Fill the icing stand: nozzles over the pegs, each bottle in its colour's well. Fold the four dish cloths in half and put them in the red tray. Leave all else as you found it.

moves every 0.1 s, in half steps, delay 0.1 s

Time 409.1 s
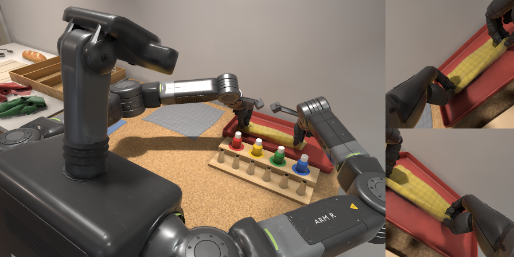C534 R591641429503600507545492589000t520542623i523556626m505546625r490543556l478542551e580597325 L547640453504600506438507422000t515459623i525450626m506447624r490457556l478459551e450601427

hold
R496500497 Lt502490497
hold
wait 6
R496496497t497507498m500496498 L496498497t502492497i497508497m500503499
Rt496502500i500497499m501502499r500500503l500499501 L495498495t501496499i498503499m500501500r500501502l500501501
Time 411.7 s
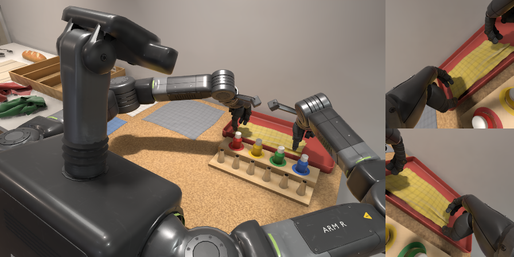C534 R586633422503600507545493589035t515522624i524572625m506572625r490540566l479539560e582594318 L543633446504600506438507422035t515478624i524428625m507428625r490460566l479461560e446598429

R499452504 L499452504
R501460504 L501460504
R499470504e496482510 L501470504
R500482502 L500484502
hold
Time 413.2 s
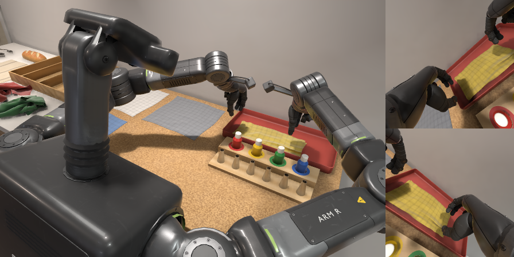C534 R580623427503600506545494589035t515522624i524572625m506572625r490540566l479540560e580588325 L537622451504600505438506422031t515475624i523429625m507428625r490460566l478461559e441593431

R437496540 L434496544498498502500
R430494545498502502500 L429494549
R425494548 L426494553498498502500
R423494550 L424494554
R423494550498500500500e453488565 L422494554498498502500e440500510
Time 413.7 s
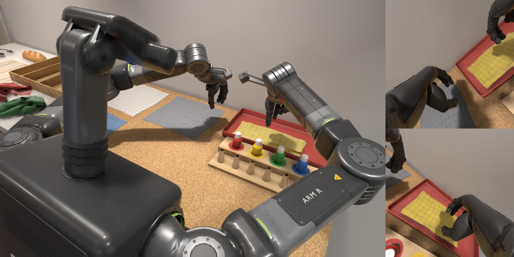C534 R564622438502600504546496589035t515522624i524572625m506572625r490540566l478539560e572586338 L521621463503600504439505421036t515479624i523428626m507427626r490460567l478461560e427593435

R421494550498502502500e447486564 L422492554
R421494550 L422492554498498502500
R423500550 L422500554
R425506548498500500500 L424508554498500502500
R425516548498502502500 L426518553
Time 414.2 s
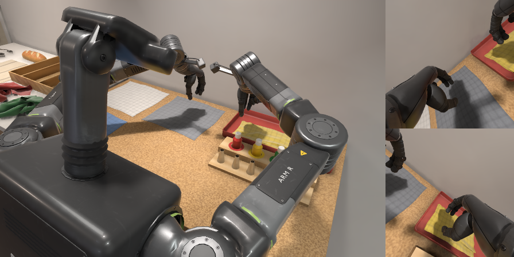C534 R544621452501600502547497588035t515522624i524572625m506572625r490540566l478539560e559584354 L501620478502600502440502420036t515479624i523428626m507427626r490460567l478461560e411594437

R427524547 L429526551498498502500
R432532543e431512547 L431534547e458514497
R437536540500500500500 L436536546
R443542535 L442540541500500502500
R453548529 L452546535
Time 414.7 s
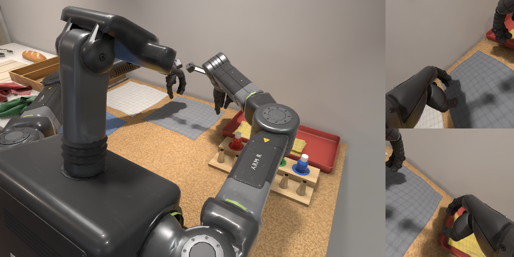C534 R527627463500600501548499588035t515522624i524572625m506572625r490540566l478539560e542587367 L484627490501600500440501420036t515479624i523428626m507427626r490460567l478461560e398598437

R468548519 L466550523
R480548511 L480548513
R489542504 L489544506
R494536501500500500500 L493536503
R496528497 L496528499
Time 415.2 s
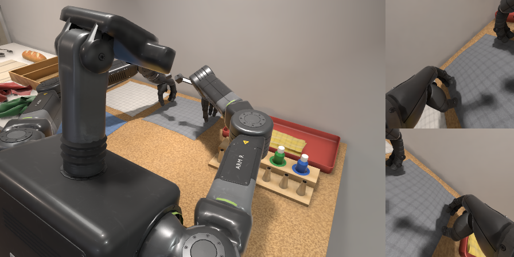C534 R517641470500600500548500588035t515522624i524572625m506572625r490540566l478539560e533594372 L474641498500600500440500420036t515479624i523428626m507427626r490460567l478461560e394604436

R498520498 L498520498
R501510496 L500512498
R501504496
hold
hold
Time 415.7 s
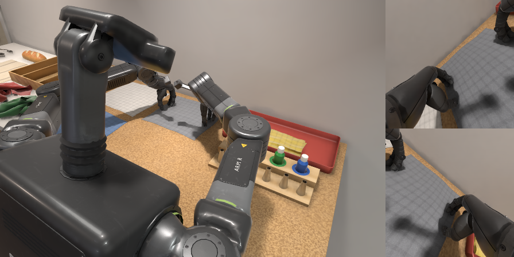C534 R517646470500600500548500588035t515522624i524572625m506572625r490540566l478539560e532597372 L473646498500600500440500420036t515479624i523428626m507428625r490460567l478461560e393607435

Rt500504500i500496500m500496500 Lt500494500i500506500m500505500
hold
Ri500496500m500495500 Li500507500m500506500
Rt500504500i500496500m500495500 Lt500498500i500507500m500506500
Rt500505500i500496500m500495500 Li500507499m500506499
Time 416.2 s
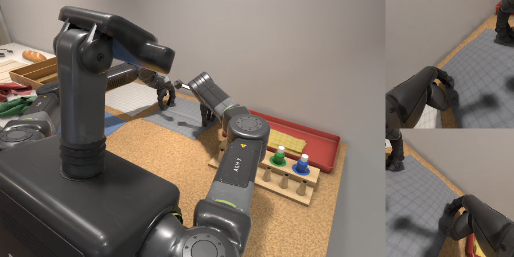C534 R517646470500600500548500588030t515523624i524568625m507568625r490540566l478539560e532597372 L473646498500600500440500420029t515477625i524434626m507433626r490460567l478461560e393607435

Ri500496500m500495500 L501504496i500508499m500506499
Rt500501500i500496500m500495500 Li500508499m500506500
Ri500496500m500495500 Li500506499m500505500
Ri500496500m500495500 Li500506500m500505500
Ri500495500m500494500 Li500506500m500506500
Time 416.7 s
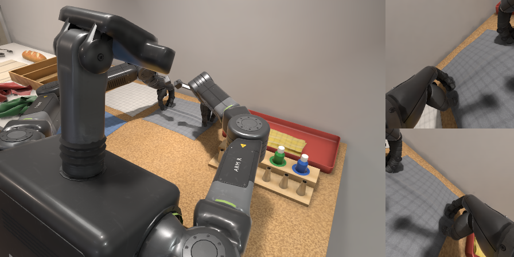C534 R517646470500600500548500588025t515522625i524561625m507563626r490540566l478539560e532597372 L473646498500600500440500420020t515477625i524443625m507441625r490460567l478461560e393607436

Ri500495500m500499499 Li500506500m500505500
Ri500495500 Li499508499m499506500
Ri500495500 L499504496i499508498m499507499
Ri500495500 Lt501488498i498506498m499504498r500500499l500500499
Ri500494500 Lt502476494i497510496m499508495r500500497l501500498
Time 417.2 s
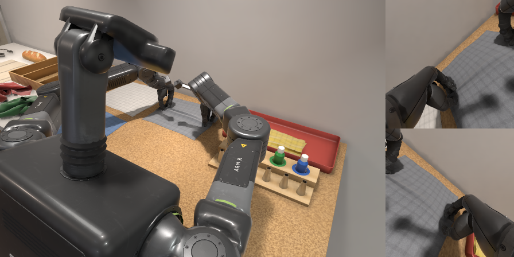C534 R517646470500600500548500588020t515523625i524555626m507561625r490540566l478539560e532597372 L474646498501600500440501420012t515476625i524450626m506449626r490460567l478461560e393607436

Ri499493499 Lt503466488i495513494m499511493l501500497
Rt500509499i498495498m499498500r500500499 Lt503471488i496512495m499511494r500500497
Rt501522495i497491496m499492497r500500497l501501498 Li498513494r500500497l501500497
Rt503532489i496488494m499487494 Lt504473488i499514493m499510495r500500497
Rt504531488i497490495m499486494r500500497l501500497 Lt503471488i496514493m498511495r500500497l500500498
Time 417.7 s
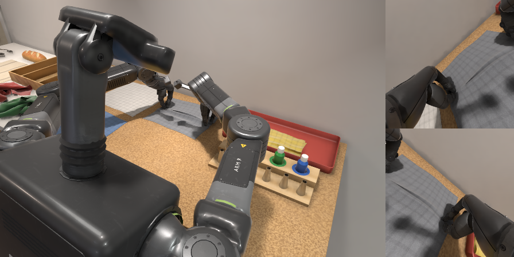C534 R517646470500600500548500588004t515530624i522544623m506556623r490540565l479539558e532597372 L473646498500600500440500420000t516466623i522454624m507453623r490460562l479461556e393607435

Rt504528489i498489495r500500497l500500498 Lm498511494r500500497l500500498
Rr500500497l500500498 Lt503470487m499511494l500500498
Rt506522490i497493496m500492497r500500497l501500498 Li496508496r500499498l500499498
Rt506523490r500500497l501501498 Lr500499498
Rm500491497l500501498 Lm499512493l500499499
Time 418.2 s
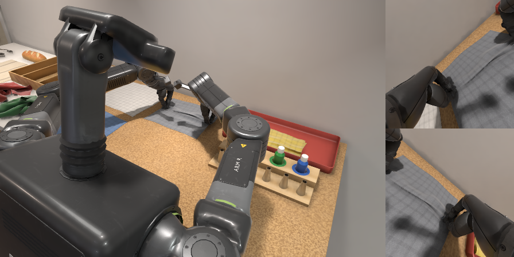C534 R517646470500600500548500588000t512540621i522541622m505551621r490540560l479540555e532597372 L473646498500600500440500420000t517462623i523457623m505455623r490460558l479460553e393607435

Ri496492496r500501497l500500498 Lr500499499l500499499
Rt506523490m500490496l500500498
Rl500501498 Lt502472487r499499499l500499499
Rm499489495r499501499 Lr499499499
Rt504524489l500501499
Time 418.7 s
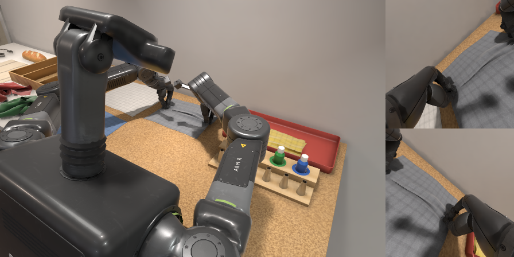C534 R517646470500600500548499588000t514540622i523542623m508551623r490541557l478541551e532597372 L473646498500600500440500420000t517463623i524457623m506455623r490458556l478458551e393607436

Rr500502499 Lr500498499
R501496496 L501494496
R501488496 L501484496
R503476496m497488494 L500472498
R501466496 L500464498
R501466496 L501464496e504482503
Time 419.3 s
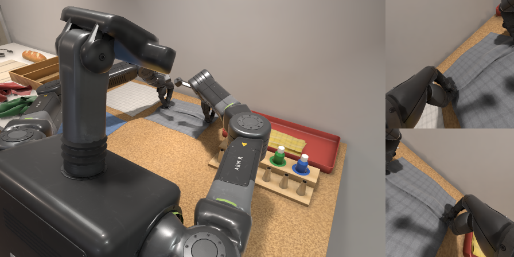C534 R517643470500600500548500588000t513545621i523542623m504548622r490543556l478542551e532596372 L473643498500600500440500420000t516462623i524457623m506455623r490457556l478458551e393606436

R499472496t505518491e491482503 L501472494t503473488
R501482496t504510496i498497499m503497498r500500501l500500501 L500482498t502480492i497504498m499504497r500501502l500501501
Rt503491502i501514503m503512502r500499504l501497503 Lt500500499i500488502m501486501r500504503l501501504
Rt502475504i501530503m501524503r500499506l501498505 Lt499518502i500472503m501473503r500502508l501502507
Rt501472504i501525502m501523502r500498508l501499507 Lt499524502i500472501m501470503r500501505l500501504
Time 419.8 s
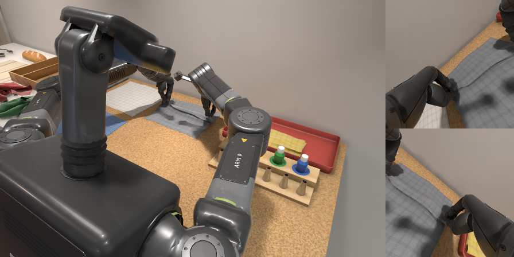C534 R517638470500600500548500588000t514543621i524549625m505555623r490542559l479540553e532592372 L473638498500600500440500420000t516461623i524450625m506448623r490460558l478459553e393603436

Ri500516500m501516501l500500505 Li500481500m500481501r500500503
Rt500492500i499509499m501507500r500499503 L501496496t500508499i499491499m500493499r500500502l500500502
Rr500500501l500500501
Ri500504500 Lr500500502
Lr500500502l501500501
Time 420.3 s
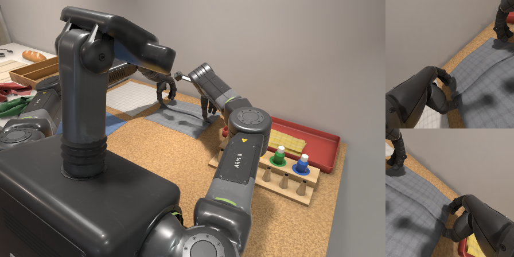C534 R517638470500600500548500588043t515518624i523575625m506576625r490540566l479539559e532592372 L473638498500600500440500420044t515483624i523424625m506424625r490460564l478460558e393603436

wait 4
R503498496 L503498496
R503498494
L503498496
hold
hold
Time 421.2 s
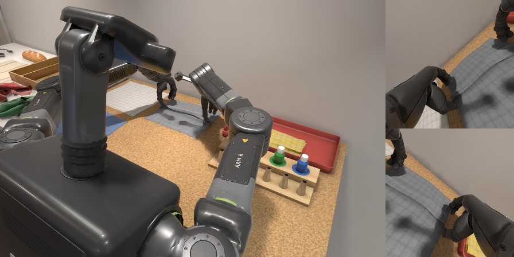C534 R517638469500600500548500588043t515518624i524576626m506576625r490541566l479539559e532592372 L474638498500600500440500420044t515483624i523423625m506424625r490460566l479460559e394603436

R503506505495500503500t500498500i500501500m500501500 L500506500497500504500t500502500i500498500m500498500
R505514509493500505500t500494500i500506500m500506500 L502516502493500505500t500506500i500494500m500494500
R503524507491500507500 L502524500491500507500
R504526503491500505500 L500526500491500507500
R500522498493500503500 L502522498495500505500
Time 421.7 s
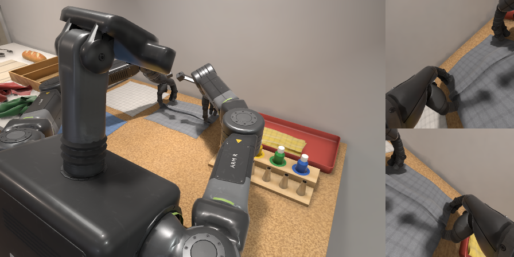C534 R518641471497600495548505588053t515513624i524581626m506581625r490541566l479539559e527594374 L474641498497600496440495420054t515488624i523418625m506419625r490460566l479460559e396603436

R501518496 L502516498
R504508499 L502508500
R506502503 L505502505
R507502507 L507502509
R509502510i500502500 L508500512
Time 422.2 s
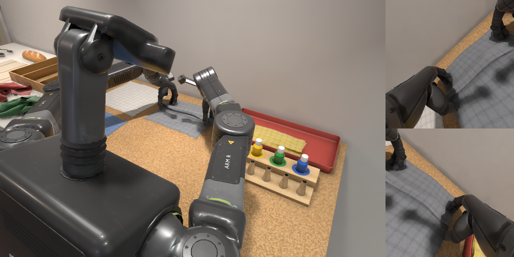C534 R518645472496600493547508588054t515512624i524581625m506581625r490541566l479539559e523596375 L474645499495600494440492420055t515489624i523419625m506418625r490460566l479460559e399604437

R509502510m500502501 L509500510i501497501m500498501
R509502506i500504500m500503501 L507500507i501496501
Ri500505500 L503500505i501495501
Rm500505501 Lt500500501i501494500
Ri500505500 Li501494500
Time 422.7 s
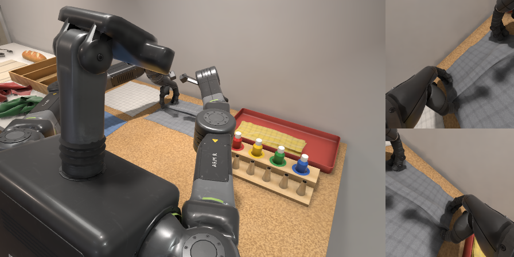C534 R520645474496600493547508588053t515512624i523580625m506580625r490541566l479539559e513596377 L476645501495600494440492420054t515489624i524421626m506419625r490460566l479460559e402604437

Rm501506501 Li500494499m500498500
Ri501505500m501507501 Li500494500
Li500495500m500497501
Rm500507501
Rm500507501
hold
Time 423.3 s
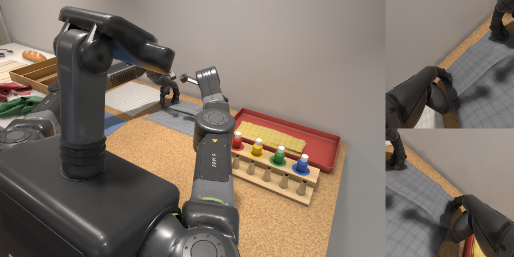C534 R520645475496600493548508588055t515511624i524583625m507581625r490541566l479539559e513596377 L476645502495600494440492420057t515489625i524416625m506418625r490460566l479460559e402604437

R503498496 L500498498
R501488496505500497500i500502501m500507501 L499490496503500496500i500499500m499496501
R496480489511500494500t500504500i500496501m500498501 L497482491509500493500t500497500i500503500m500503500
R494480477515500492500i500495500m500495500 L493480483514500490500t500496500i500505500
R487486469518500491500 L490484476518500489500t500496500i500505500m500505499
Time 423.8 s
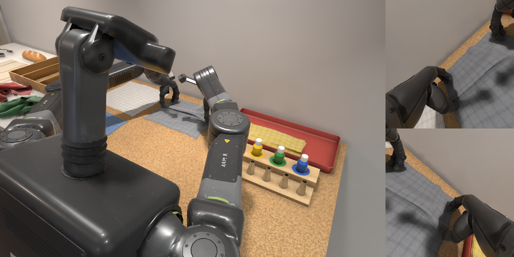C534 R520643474499600498548502588055t515513624i524583626m507584626r490541566l479539559e521596376 L476644501498600498440497420055t515488625i524416625m506419626r490460566l479460559e399604437

R483500471518500491500t500501500 L487498478516500488500i500505500
R483510479513500494500t501508500i499496500m500496499r500500499l500500499 L491510482512500490500t500496499i500502500m500503499
R492518488507500497500t500501500i500497500r500500501l500500501 L496516489t500501500m500501500
R497516493t500507499i499495499m500495499r500500499l500500499 L499516494503500496500t500501500i500501500
R502510498t500497500i500500499m500499500r500500501l500500501 L502508498t500501500
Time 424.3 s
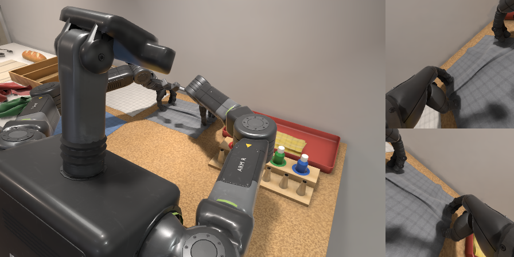C534 R517645470506599509548489587044t515519624i524577625m507578625r490540566l479539559e535596371 L474645498506599508441510420047t515484624i524421625m506423625r490460566l479460559e388607434

R504504501i500501500 L504504501
R505504505t500495501 L505504505
R505504505 L507504505
R507504505t499497500 L505504507
R507504507502500500500m500501500 L507504507t501496500
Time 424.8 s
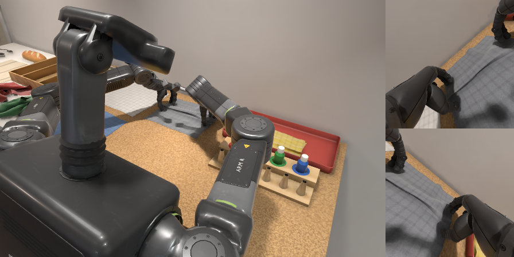C534 R517645471505599509548490587047t516515625i524578625m507577625r490540566l478539560e534596371 L474645499507599508441511420051t514488624i524422625m506423625r490460566l479460559e389608435

R507504507t499500500 L507504509t501494500
R507504507 L507504509t500492500
R507506507t499505500 L507504509t500491500
R507506507t499507500 L507504507t500489500
R509506506t499510500 L505504507
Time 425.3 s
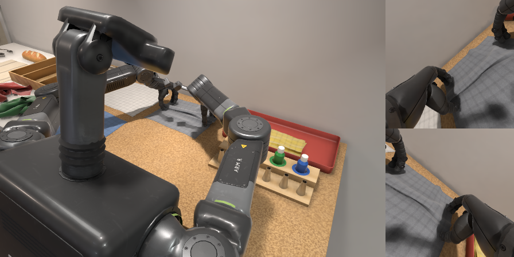C534 R518645473505599509548490587055t515508624i524578625m507578625r490540566l478539560e533597372 L476645501506599508441510420051t515489625i524422625m506423625r490460566l479460559e392608435

R509506506t500512499 L505504505t501489499
Rt500513499 Le502496500
Rt500514499 Lt501491499
Rt500513499 Lt501492499
Rt500513499
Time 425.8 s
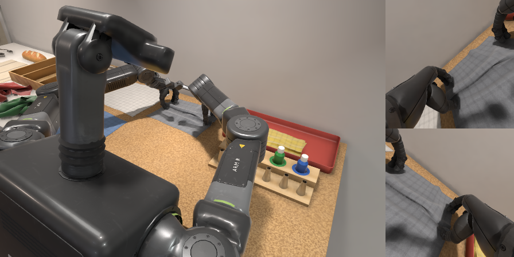C534 R519645474504600509548490587050t515512624i524578625m507578625r490540566l478539560e531597373 L476645501507599508441511420044t515482624i524422625m506423625r490460566l479460559e393607435

Lt501496500
hold
Rt501508500 Lt501498500
hold
Lt501499500
R502504498500500500500t501504500 L500504498500500502500t500499500
Rt501506499i500497500m500497500r500500499l501500499 Lt500495500i500503500m500502500r500500499
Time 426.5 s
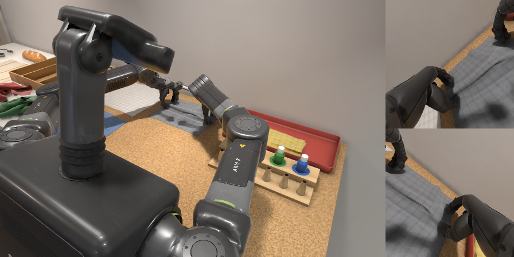C534 R519645474505599509548490587044t514519624i524578625m507578625r490540566l478539560e532597372 L476645502507599509440511420043t515481624i524422625m506423625r490460566l479460559e393607435

R501504496498500500500t501500500i500496500m500496500 L498504498498500502500t500499500i500502500m500501500r500500501
R499504496498500502500t500502500i500500501m499500500 L499504496495500503500i500501500r500500501
R499504496498500502500t500506499i500499500m500499500 L499502496t500495500i500502500m500502500r500500499
R497504493498498502500t500503500i500496500m500496500r500500501l500500501 L499502496497500504500t499500500m500501500r500500499
R497502491496498501500t500504500i500494499 L497502493t500497500i500505500m500505500
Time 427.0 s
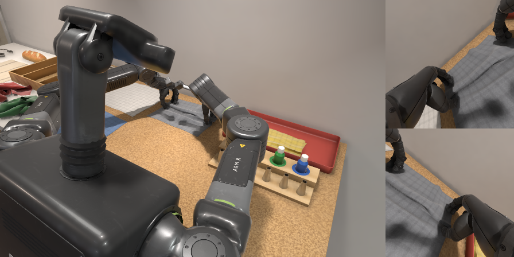C534 R519645473503600507548492587041t515520624i524576626m506576625r490540565l479539559e531597373 L476645501505600506440508420039t515479624i524424625m506424625r490460566l479460559e394607436

R499502494i500495500m500496500 L499502494498500502500t500496500i500505500r500500501
R499502494498500502500t500503500i500495500m500496500 L499500496497500504500i500505500m500505500
R497502493498500502500i500496500m500496500 L499500496497500504500t500497500i500505500m500505500
R497502493496500501500t500503500i500495500m500496500 L499500494498500502500t500497500i500505500m500505500
R497502493496500501500m500496500 L499500494496500501500t500496500i500505500m500505500
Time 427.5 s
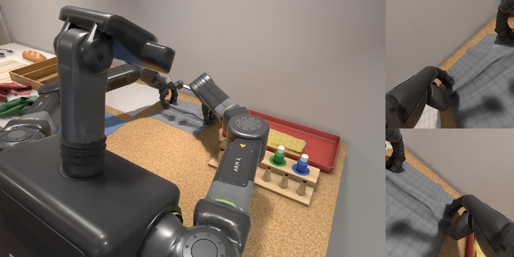C534 R519646472502600504548495588027t515525624i524567625m506569625r490540566l479539560e532597373 L475645500502600504440505420028t515475624i524432626m506431625r490460566l479460559e394606436

R497500493t500502500i500495500m500496500 L499500496i500505500m500505500
R499500492498500502500t500502500m500496500 L499500496497500504500t500497500i500504500m500505500
R499500492498500502500t500502501i500496500m500496500 Lt500496500i500505500m500505500
R497500493498500502500t500502501i500497500m500496500 L499498494498500502500t500496500
R497500493498500502500t500502501i500495500m500496500 L497498493498500502500t500495500i500505500m500505500
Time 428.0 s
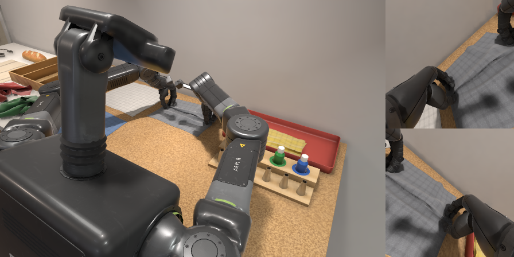C534 R518646471501600501548498588016t515530624i524561625m506562625r490540566l479539560e531597373 L475646500501600501440501420016t515470624i524438626m506439625r490460566l479460559e395606436

R497500493t500504500m500496500 L497500493t500495500
R497500491t500504500i500494500m500495500 L497500493t500495500i500508499m500506500
R497502491t500505500i500493499m500495500 Lt500495500i500508499m500507499
Rt500504500i499492499m500495500 L497502493t500494500i499507499m500502499
Rt500504500i499492499m500495500 Lt500494500i499506499
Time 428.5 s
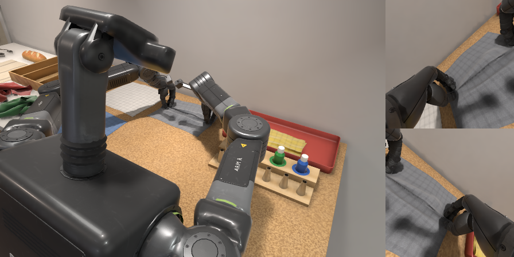C534 R518646470500600501548499588004t515536624i525556626m506555625r490540566l479539560e532597372 L475645499500600500440501420005t515464625i524446626m506442627r490460566l479460559e394606436

R499502496t500505500i499493499m500494500 Lt500493499i499506498
Rt500506499m500499499 Lt499492499i499505498
Rt500505499i499497499m500497499 Lt500491497m500506498r500500499
Rt500511497i498495498m499494497r500500499l500500499 Lt501486495i497507498m499508497r500500497l500500498
Rt501516495i498492497m499491496r500500497l500500497 Lt501482493i497509497m499511496
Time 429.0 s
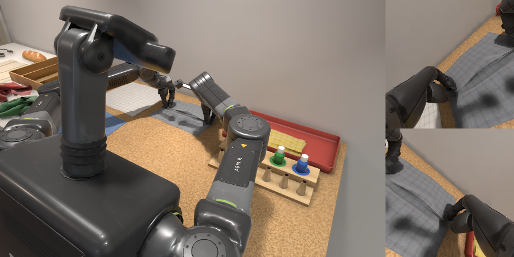C534 R518645470500600501548499588001t515537625i524550626m507554626r490540566l479539560e532597372 L474645498500600500440500420002t515462626i525449626m506440627r490460566l479460559e394606436

Rt501519493i497491496m499490495 Lr500500497l501500497
Rr500500497l501500497 Lm500508496r500500497
Rr500500497 Lm500508496l500500498
Rl501501498 L498502498t501486495i497507497m500506496l500500499
Rr499500497l500500498 L498500498t500496498i498500499m500502498r500500502l500500502
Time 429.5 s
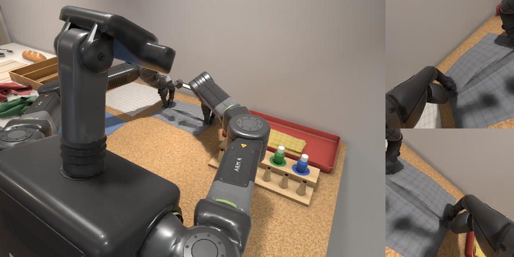C534 R517646470500600501548499588000t515537625i523549625m507553626r491540562l479539556e532597372 L474645498500600500440500420000t515460625i525448626m506443626r490460561l479460556e394606436

Rl500500498 Lt500505499i500491500m500498499l500501503
Rr500500497l500500498 L498498498t500503500i500496499m500502500
Rr500501497l500501498 L500490498t500506500i500494499m500498500r500500502l500500502
Rl500501498 L502480498t500510500i499490499m500492500r500500502
L502472498t500512500i500488500m500487500
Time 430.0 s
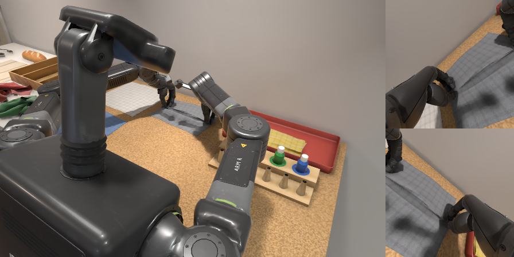C534 R517646470500600501548499588000t515537625i523549625m507553626r490541558l479540552e532597372 L474644499500600500440500420008t515465624i524441625m506441625r490460564l479461559e394606436

Rr500501499l500501499 L502468498m500491500r500500501l500500501
L502468498
Rr500501499 L502472500t500501500i500501500m500501500
Rr499501499 L500480500t500505500i500496500m500496500
Lt500511500i500490500m500490500
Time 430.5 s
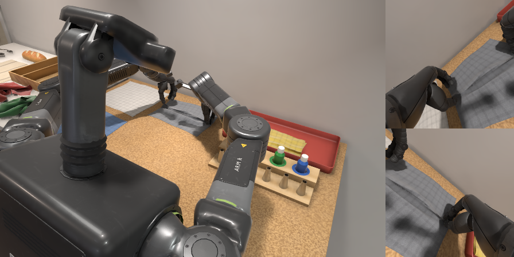C534 R517646470500600501548499588000t515537625i523549625m507553626r490542556l478541551e532597372 L474638499500600500440500420029t515475624i524431625m506431625r490460566l478461560e395603436

L500496498t500515500i500485500m500485500
Rr500501500 Lt500517500i500483500m500483500
L502500500t500517500i500483500m500483500
L502500500500500502500t501515500i500483500m500483500
L502498500498500502500t500515499i500487500m500484500
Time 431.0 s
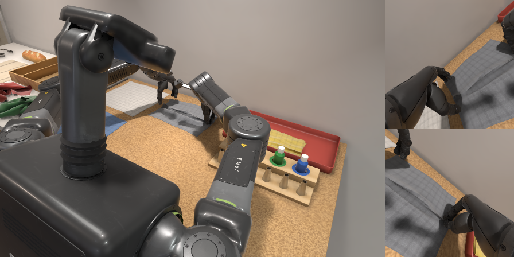C534 R517646470500600501548499588000t515537625i523549625m507553626r490543556l478542551e532597372 L474638499500600500440500420077t515499625i524406626m507407625r490460566l478461560e395603436

Lt500511499
L500498500i500496499
L500498500500500502500
L502498500t500501500
L502498500498500502500
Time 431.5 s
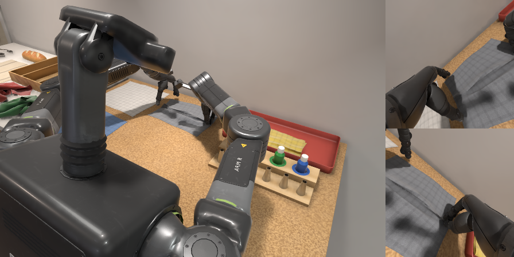C534 R517646470500600501548499588000t515537625i523549625m507553626r490543556l478542551e532597372 L474638500499600499440498420096t515512623i524395625m507394625r490460566l478461560e397602436

hold
L500498500
L502498500500500502500
L502498500
L502498500
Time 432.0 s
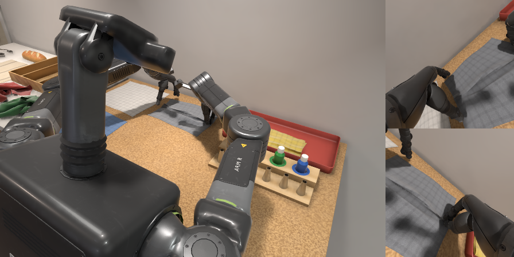C534 R517646470500600501548499588000t515537625i523549625m507553626r490543556l478542551e532597372 L475638501498600497440496420096t515512623i524394624m507394625r490460566l478461560e398602437

L500498500498500500500
hold
L500496500
L502496500500500502500
L502498500
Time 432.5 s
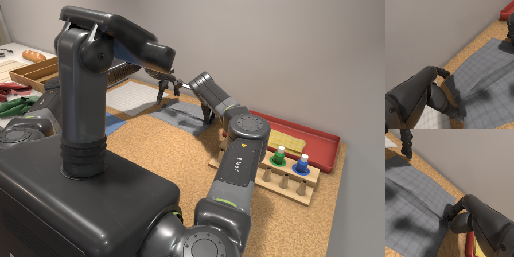C534 R517646470500600501548499588000t515537625i523549625m507553626r490543556l478542551e532597372 L475638501497600496440495420096t515512623i524394624m507394625r490460566l478461560e399602437

L500506498
L498516498
L499522496
L500524498
L500524498
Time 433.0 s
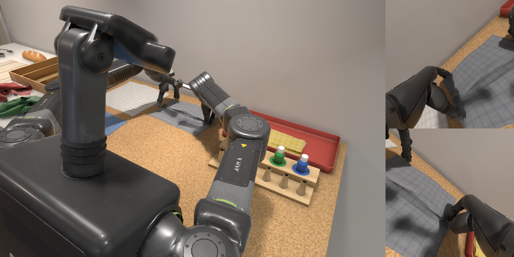C534 R517646470500600501548499588000t515537625i523549625m507553626r490543556l478542551e532597372 L475642501497600496440495420096t515512623i524394624m507394625r490460566l478461560e400603437

L500520498
L504510501
L507502507e514496502
L510502512
R499502496 L513502516m500496500
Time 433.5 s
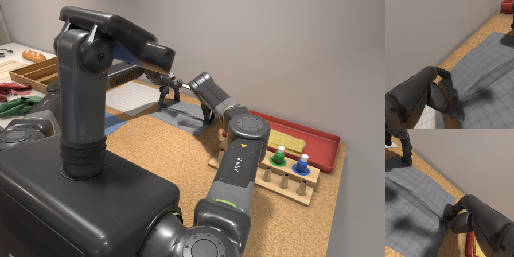C534 R517646470500600501548499588000t515537625i523549625m507553626r490543556l478542551e532597372 L476645503497600496440495420096t515512623i524394624m507397626r490460566l478461560e400605437

L513502516
L513502516m499493499
L513502516m499492499
L513502516m499492499
L512502516m499492499
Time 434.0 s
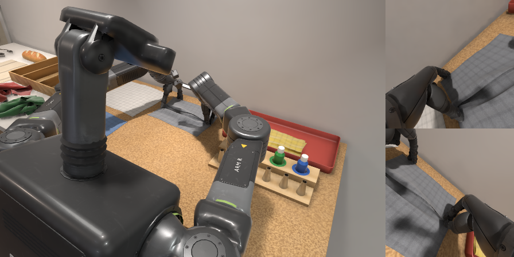C534 R517646470500600501548499588000t515537625i523549625m507553626r490543556l478542551e532597372 L479645508497600496440495420096t515512623i524394624m506396625r490460566l478461560e407604437

L512502514
L509500510
hold
Lm500494499
hold
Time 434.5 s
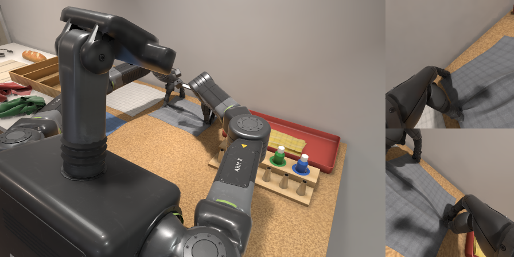C534 R517646470500600501548499588000t515537625i523549625m507553626r490543556l478542551e532597372 L481645510497600496440495420096t515512623i524394624m506393625r490460566l478461560e413603437

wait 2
Lm500497500
hold
L500488498500500500500
L499476496m499498500
L494466485505500497500m500501500
L488466474507500495500m500504500
L478478460512500492500
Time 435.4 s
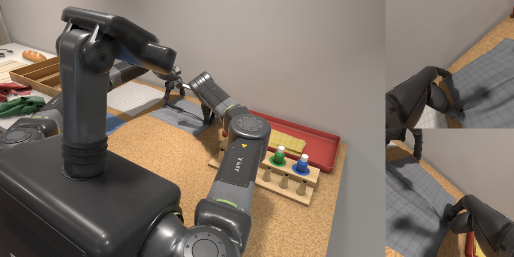C534 R517646470500600501548499588000t515537625i523549625m507553626r490543556l478542551e532597372 L480642510498600497440497420096t515512623i524394624m506390625r490460566l478461560e410602438

L474492449512500492500
L473500445512500492500e417510486
L476502447510500491500
L481514458507500493500
L488526474
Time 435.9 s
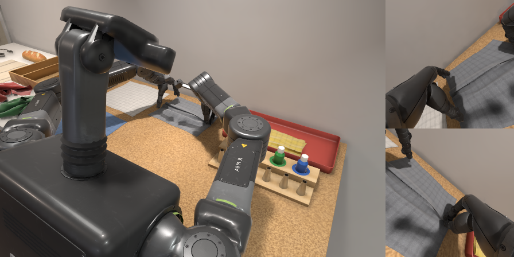C534 R517646470500600501548499588000t515537625i523549625m507553626r490543556l478542551e532597372 L474639499505600508441510420096t515512623i524394624m506393625r490460566l478461560e390604435

L494528487500502498500
L497520493
L496510489500500500500
L493504483
L489504480
